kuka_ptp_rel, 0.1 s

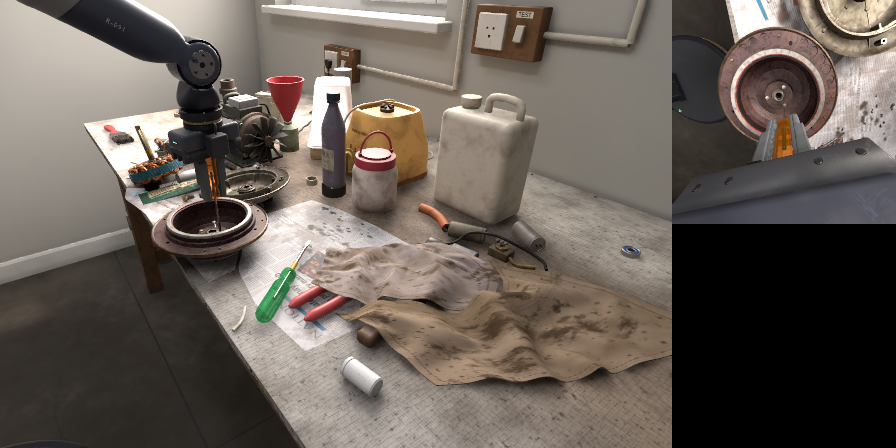R joints -1 50 74 0 57 79, 584 11 125, 0 0 -100, 98 22 0, 19. Torso joints 505. Base. Camera 356 -702 461, 50 71 -49, 82 -57 0

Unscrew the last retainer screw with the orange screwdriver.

PTP_REL {A1 -0.07, A2 0.06, A3 -0.13, A4 -0.09, A5 0.12, A6 13.03}
GRIP(0.3)
